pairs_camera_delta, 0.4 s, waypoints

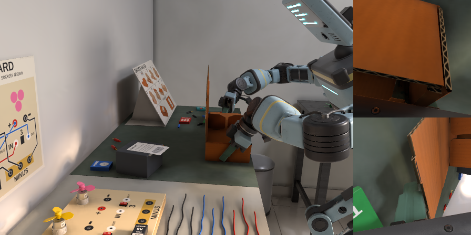R 199 11 1490, -42 76 -49, -7 -57 -82, 0. L 161 132 1150, -51 74 44, -11 45 -88, 9. Base. Camera 1232, 1 -96 -26

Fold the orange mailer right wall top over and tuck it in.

R: position x=-2 y=-19 z=-21 rotation rx=+0.3 ry=-0.1 rz=+0.0 | L: position x=+0 y=-1 z=+4 rotation rx=-9.6 ry=-0.6 rz=+1.5 grip=-9 | base forward=+0 left=+0 turn_left=+0.0
